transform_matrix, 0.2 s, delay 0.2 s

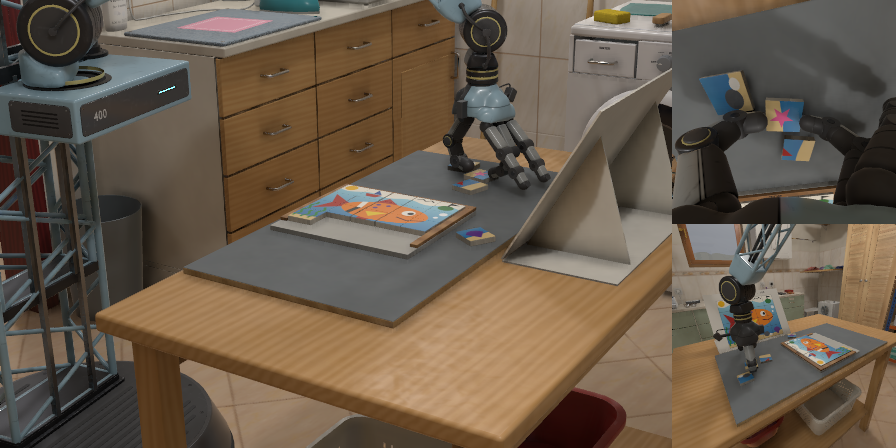R 742 357 24, 1 -1 -100, 94 -35 2, 39, tips 0 -33 158, 30 124 157, 0 30 161, -30 125 157. Camera 1407 -1544 667, -43 83 -35, 89 45 -3
matrix: 0.345 0.938 0.012 0.742 0.939 -0.345 -0.012 0.357 -0.007 0.016 -1.000 0.024; gripper: 0.039; thumb: 0.000 -0.033 0.158; index: 0.030 0.124 0.157; middle: 0.000 0.030 0.161; ring: -0.030 0.125 0.157

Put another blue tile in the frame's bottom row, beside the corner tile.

matrix: 0.345 0.938 0.012 0.742 0.938 -0.345 -0.012 0.357 -0.007 0.015 -1.000 0.027; gripper: 0.024; thumb: 0.000 -0.030 0.157; index: 0.030 0.116 0.164; middle: 0.000 0.027 0.159; ring: -0.030 0.114 0.165
